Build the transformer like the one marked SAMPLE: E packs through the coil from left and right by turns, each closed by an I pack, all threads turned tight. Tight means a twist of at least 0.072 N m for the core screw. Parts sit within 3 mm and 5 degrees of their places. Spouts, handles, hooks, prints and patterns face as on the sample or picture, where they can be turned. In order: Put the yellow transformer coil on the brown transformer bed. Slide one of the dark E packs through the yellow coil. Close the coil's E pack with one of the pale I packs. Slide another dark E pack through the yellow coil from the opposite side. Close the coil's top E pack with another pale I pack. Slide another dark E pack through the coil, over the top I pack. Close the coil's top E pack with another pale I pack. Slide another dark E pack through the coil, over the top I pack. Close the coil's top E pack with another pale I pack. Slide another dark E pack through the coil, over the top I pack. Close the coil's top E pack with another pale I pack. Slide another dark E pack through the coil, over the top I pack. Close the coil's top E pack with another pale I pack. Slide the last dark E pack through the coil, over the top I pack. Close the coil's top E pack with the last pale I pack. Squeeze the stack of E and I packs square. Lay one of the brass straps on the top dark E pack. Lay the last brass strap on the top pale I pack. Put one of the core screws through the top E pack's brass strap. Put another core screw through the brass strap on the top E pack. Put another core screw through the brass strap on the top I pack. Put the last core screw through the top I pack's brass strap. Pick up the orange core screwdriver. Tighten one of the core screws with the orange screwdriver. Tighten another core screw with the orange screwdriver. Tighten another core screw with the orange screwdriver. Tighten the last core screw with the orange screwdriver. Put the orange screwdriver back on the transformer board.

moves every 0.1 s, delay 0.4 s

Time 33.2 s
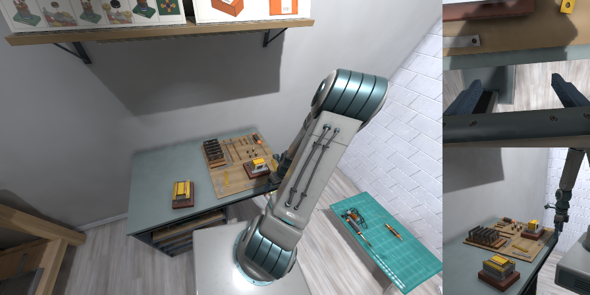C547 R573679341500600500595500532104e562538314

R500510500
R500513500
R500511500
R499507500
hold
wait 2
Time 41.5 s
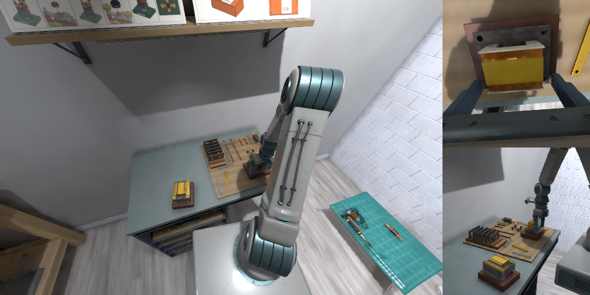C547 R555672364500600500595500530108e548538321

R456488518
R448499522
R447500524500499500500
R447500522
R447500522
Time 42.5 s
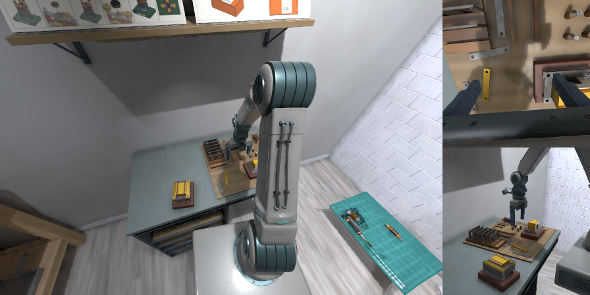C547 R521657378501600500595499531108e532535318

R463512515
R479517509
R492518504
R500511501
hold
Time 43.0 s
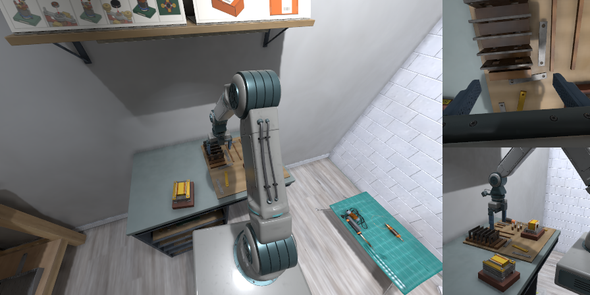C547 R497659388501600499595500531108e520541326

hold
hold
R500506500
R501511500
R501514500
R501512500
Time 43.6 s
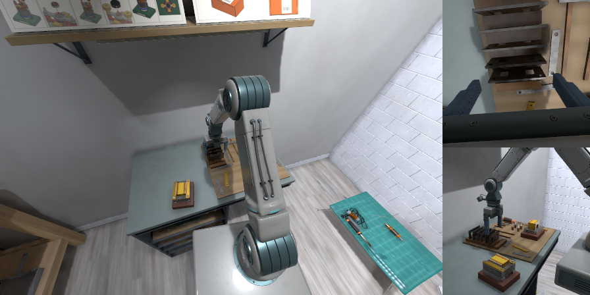C547 R493665390500600500595500532108e516546331

R500507500
hold
R500500500
hold
hold
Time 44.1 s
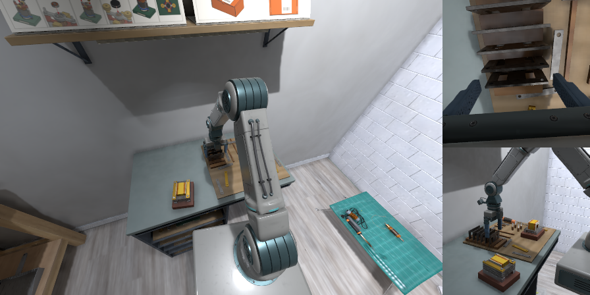C547 R493669390500600500595500532108e516548333

R500500500500500500486
hold
hold
hold
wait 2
R500494500500500500497
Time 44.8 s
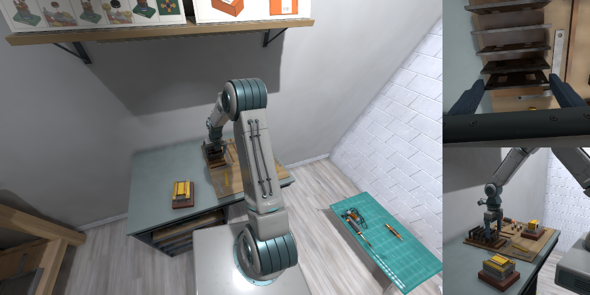C547 R493670390500600500595500532096e516549334

R500488500
R500480500
R500475500e507488489
R499467500
R494463499501500500500
R477468496506500502500
R458479492510500503500
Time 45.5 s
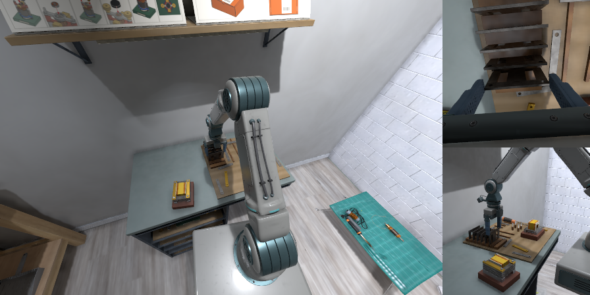C547 R493665390500600500595500532096e516547332

R446490490512500504500
R444497490513499504500
R448504491512499504500
R454510491511500504500
R467520493508500503500
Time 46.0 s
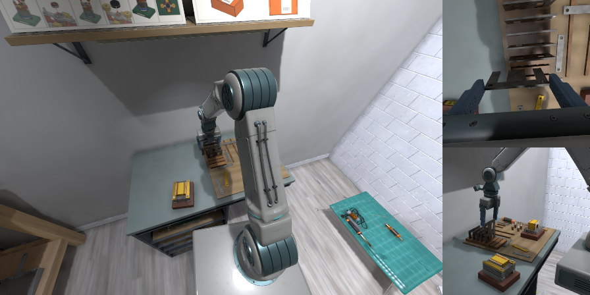C547 R482651388497600509595500532096e515539322

R479528496505500502500
R491533498
R498533500
R501532500
R501530498499500500500
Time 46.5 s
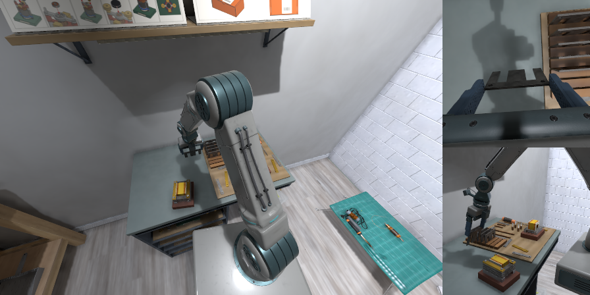C547 R460656384491596527595499532096e502539316

R502524492495500499500
R504517485489500497500
R506515482485500495500
R506519483483499495500
R505521486485499496500
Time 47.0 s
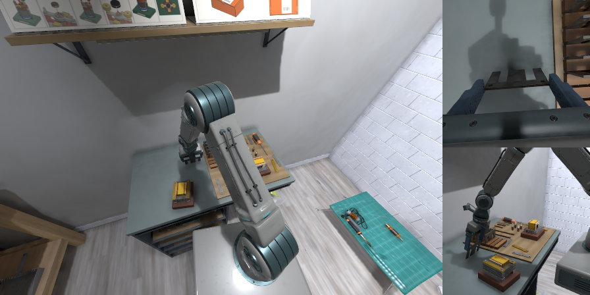C547 R459673383492596525595500532096e494548323

R504521490489500497500
R502518493494500498500
R501516496
R500509498
hold
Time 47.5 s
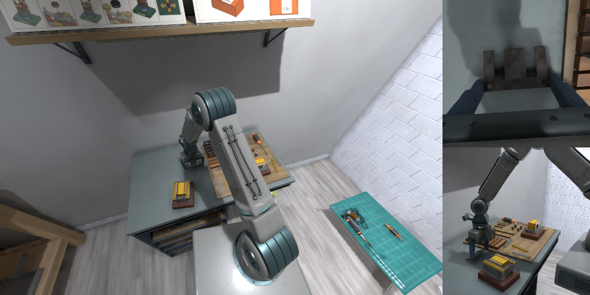C547 R461681376499600504595500532096e496554330

R500500500
hold
hold
R500500500499500500510
R500500500499500500505
hold
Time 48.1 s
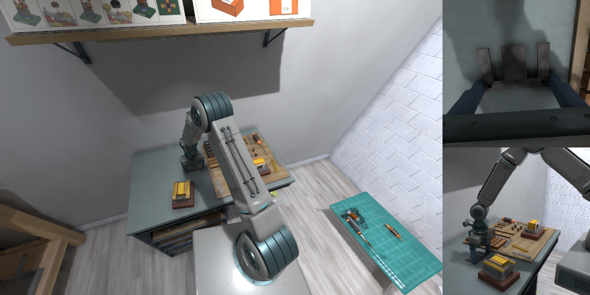C547 R461686374501600501595499532096e495558334

hold
R499500503
R498500508500500501500
R497500511
R497500512
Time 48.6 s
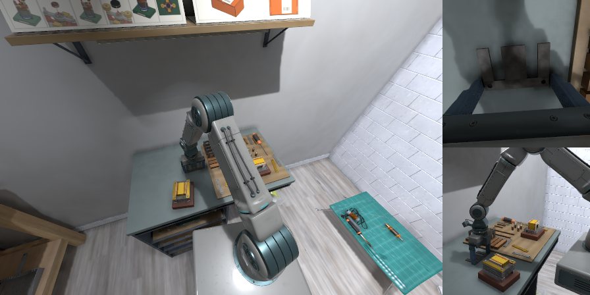C547 R461686374501600500595500532101e495558334

R497500510
R498500505
hold
hold
hold
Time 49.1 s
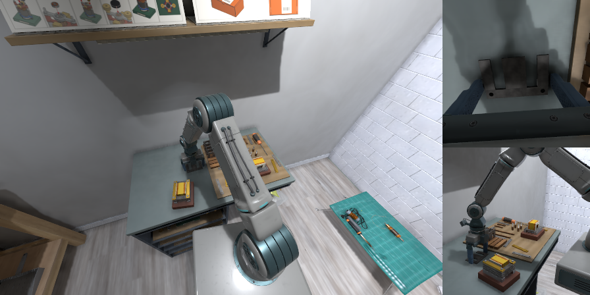C547 R460686378500600499595500532101e496560336

R500500500500500500493
hold
hold
hold
hold
hold
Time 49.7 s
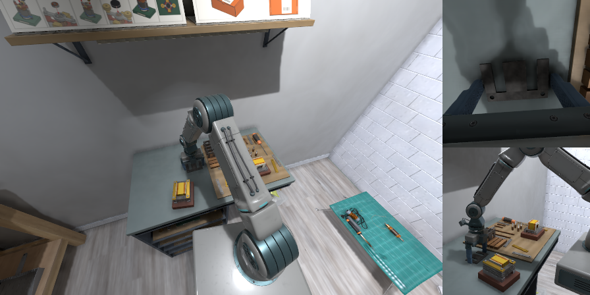C547 R460686379500600500595500532095e496561336

R500490500
R500479500
R500463500
R501453500
R502446500
R505446499
R518453496
R532464493
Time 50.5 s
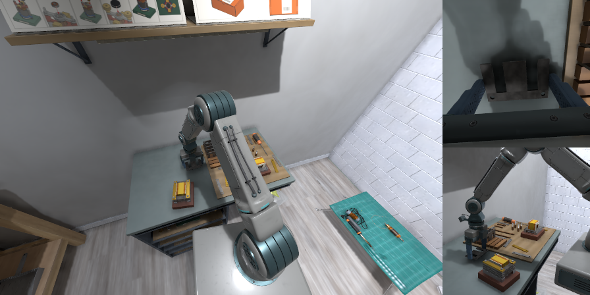C547 R460679379500600500595500532096e497556333

R546479490
R552491488
R554499487
R554500487500501500500
R555500487
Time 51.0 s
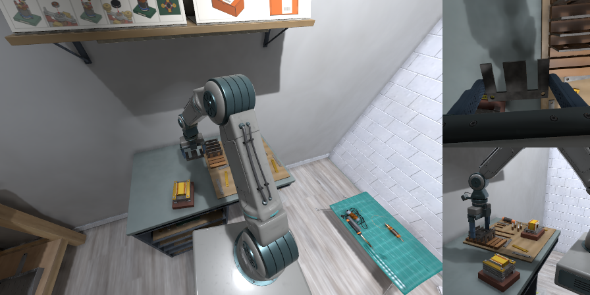C547 R469654377500600500595501532096e510540321

R555499487
R555499487500500499500
R554499487
R555500486
R555500487500501500500
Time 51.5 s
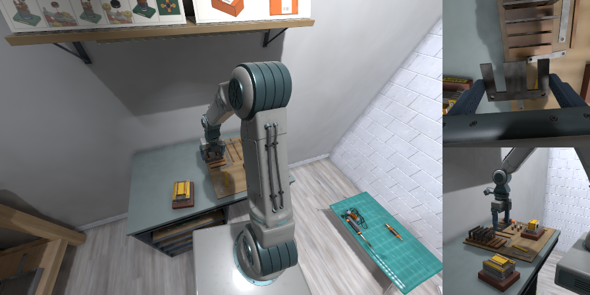C547 R493653371499600500595501531096e520533315

R555500487
R554499487
R555499486
R555500487
R553504487500501499500
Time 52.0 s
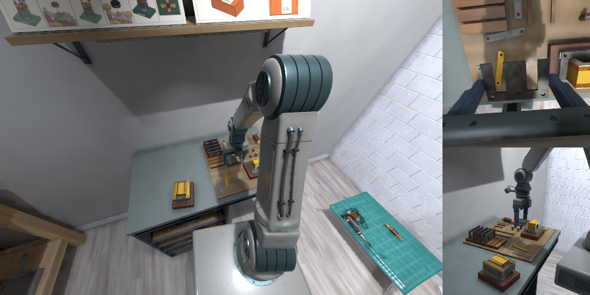C547 R521653365499600500595501531096e531529308

R547511489
R534524492
R520534495
R507535499
R501528501
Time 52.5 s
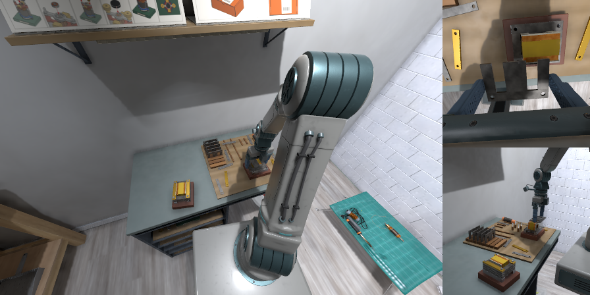C547 R548654358499600500595501530096e541527304

R498518504500500500500
R498509505
R499503505
hold
hold
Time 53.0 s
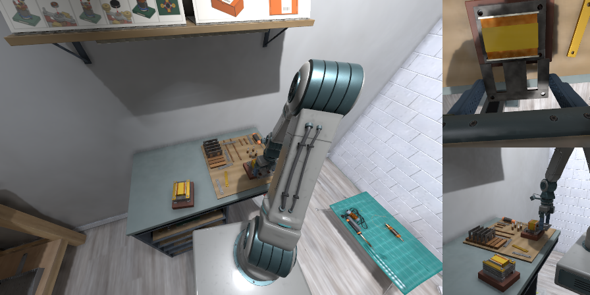C547 R558668356500600500595500530096e548533314

hold
R498500505
R496500512
R494501518
R494501520
R495501519
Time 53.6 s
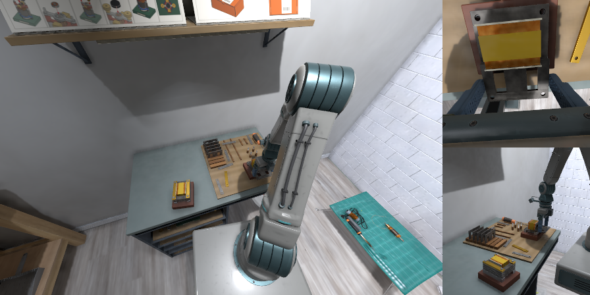C547 R557670358500600500595500530096e548535317

R495501516
R496501512
R497501508
R499501504
hold
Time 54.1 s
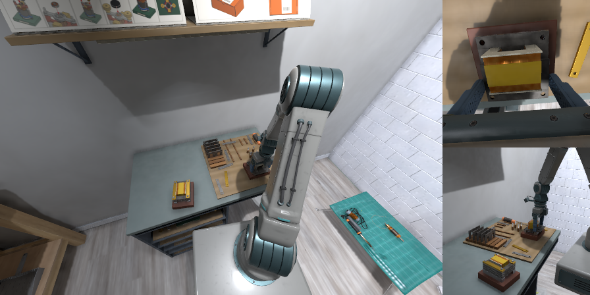C547 R555671367500600500595500530096e547538322

R500500500500500500497
R500500500
hold
hold
hold
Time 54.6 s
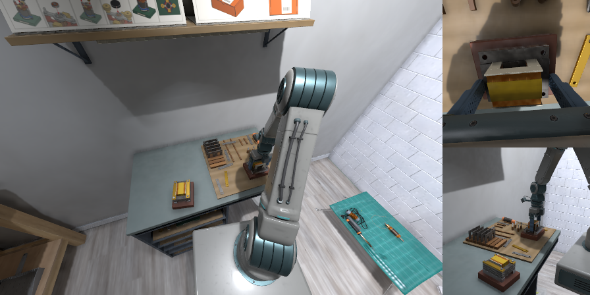C547 R554672370500600500595501530096e546539323

R500500500500500500508
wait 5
R499491502
R496483506
R487485520
R477495534500501500500
R470503544
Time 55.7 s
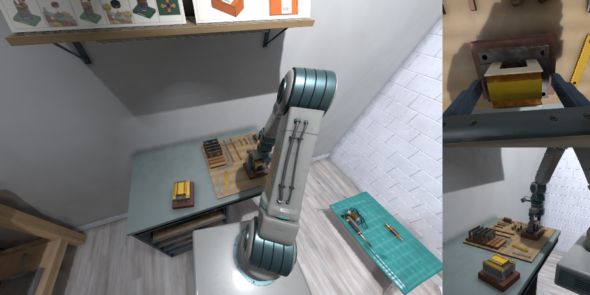C547 R554672370500600499595501530104e546539323

R468505546
R468505547
R468506547
R468506548500501500500
R468505547
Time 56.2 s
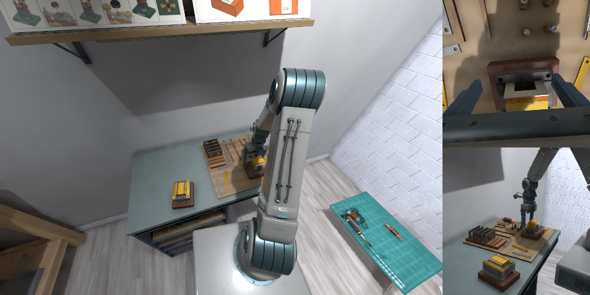C547 R546667381500600499596501529104e542541326

R468505547501501500500
R469505546
R471505543501501500500
R475505538
R482506527
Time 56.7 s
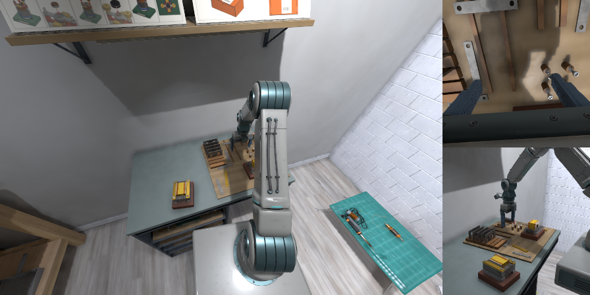C547 R529670405500600499596500528104e533554340

R489507517
R495505508
hold
hold
hold
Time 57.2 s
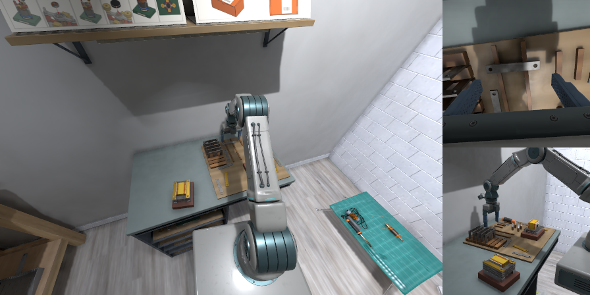C547 R516672425500600500596500527104e525570350

R500505500
R499511500
R499515500
R499514500
R500513500
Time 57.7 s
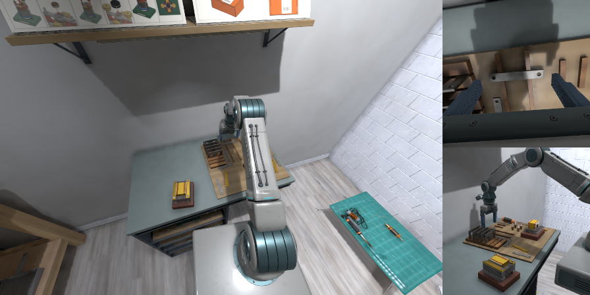C547 R514674427500600500596500527104e525572352

R500511500
hold
hold
R500500500
hold
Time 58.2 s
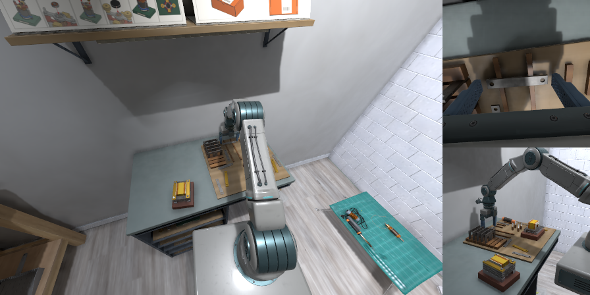C547 R514680427500600500596500528104e524576354

hold
R500499500500500500490
hold
hold
hold
hold
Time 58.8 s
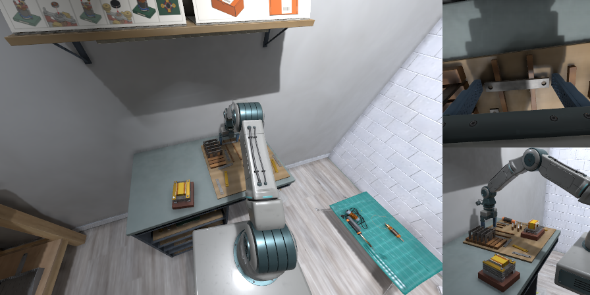C547 R514682427500600500596500528104e524577354

hold
R504493495
R509486488
R518481476
R526482466500499500500
R532482459
R534482457
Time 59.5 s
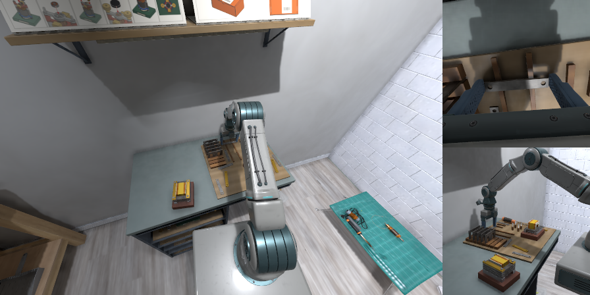C547 R516679425500600500596500527096e525573352

R534481456500499500500
R534482456
R534481456499499500500
R534482457
R532483459499499500500
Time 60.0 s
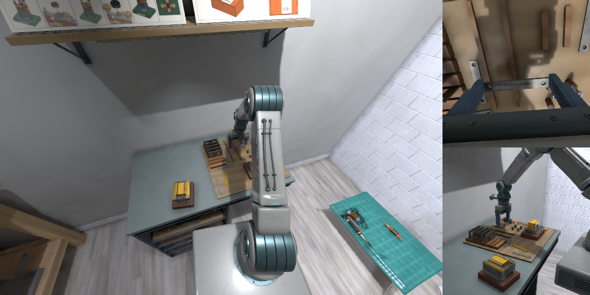C547 R529671408500600501596500528096e532557343

R528486463
R520495474
R511504486
R504507495
hold
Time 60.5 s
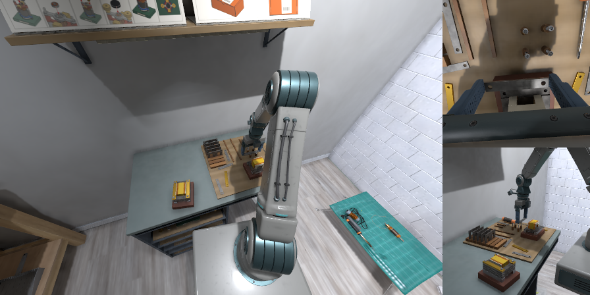C547 R547662385500600500595500530096e542540325

hold
hold
hold
hold
R500506500
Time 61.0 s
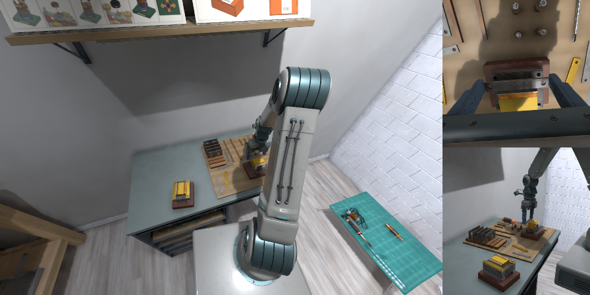C547 R550663381500600500595500530096e543539324

R500513500
R500518499
R500517499
R500513498
R501508498
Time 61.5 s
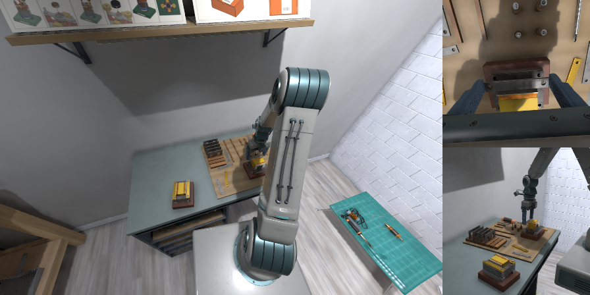C547 R550665381500600500595500530096e543539324

R501504499
hold
hold
hold
R500499500500500500508
